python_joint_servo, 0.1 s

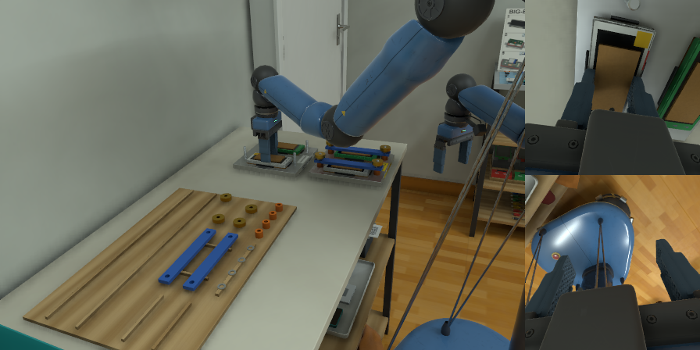R joints 16 -29 137 0 -108 -1, 243 -261 -10, 0 0 -100, -26 -97 0, 94. L joints -12 36 69 0 -105 32, 629 95 40, 1 0 -100, 34 -94 0, 40. Torso joints 624. Base. Camera -242 944 567, 66 -62 -44, -70 -71 -6
right.servo_j([0.275, -0.508, 2.387, 0.001, -1.881, -0.014])
right.gripper.move(0.094)
left.servo_j([-0.217, 0.633, 1.201, 0.000, -1.828, 0.559])
left.gripper.move(0.040)
torso.move(0.624)
base.move(0.000, 0.000, 0.000)

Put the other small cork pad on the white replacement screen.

left.gripper.move(0.055)
